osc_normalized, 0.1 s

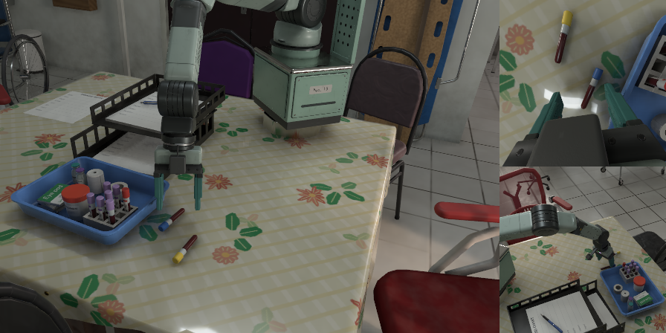R 490 375 798, 10 23 -97, 95 -31 2, 70. Camera 663 1093 1316, -37 -78 -50, -92 40 5

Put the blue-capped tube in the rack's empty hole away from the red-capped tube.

[0.017, 0.000, -0.001, -0.021, 0.004, 0.108, -0.48]
